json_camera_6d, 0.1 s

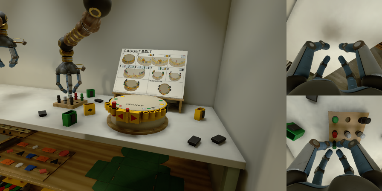R -469 -32 968, -4 97 24, -86 9 -50, 25, tips 0 -22 179, 22 0 179, 0 22 179, -22 0 179. L -892 -202 991, -4 97 24, 97 10 -21, 50, tips 0 35 179, 34 0 178, 0 -35 179, -35 0 179. Base. Camera 303, 4 -97 -25
{"right": {"position": [-0.469, -0.032, 0.968], "rotation": [0.511, 0.231, -0.828, -0.858, 0.090, -0.505], "gripper": 0.025, "thumb": [0.000, -0.022, 0.179], "index": [0.022, 0.000, 0.179], "middle": [0.000, 0.022, 0.179], "ring": [-0.022, 0.000, 0.179]}, "left": {"position": [-0.892, -0.202, 0.991], "rotation": [0.230, -0.228, 0.946, 0.972, 0.096, -0.213], "gripper": 0.050, "thumb": [0.000, 0.035, 0.179], "index": [0.034, 0.000, 0.178], "middle": [0.000, -0.035, 0.179], "ring": [-0.035, 0.000, 0.179]}, "base": [0.000, 0.000, 0.000]}

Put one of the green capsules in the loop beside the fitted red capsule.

{"right": {"position": [-0.469, -0.023, 0.970], "rotation": [0.510, 0.235, -0.828, -0.859, 0.091, -0.504], "gripper": 0.018, "thumb": [0.000, -0.018, 0.179], "index": [0.019, 0.000, 0.179], "middle": [0.000, 0.018, 0.179], "ring": [-0.019, 0.000, 0.179]}, "left": {"position": [-0.893, -0.202, 0.991], "rotation": [0.230, -0.228, 0.946, 0.972, 0.096, -0.213], "gripper": 0.050, "thumb": [0.000, 0.035, 0.179], "index": [0.035, 0.000, 0.178], "middle": [0.000, -0.035, 0.178], "ring": [-0.035, 0.000, 0.178]}, "base": [0.000, 0.000, 0.000]}
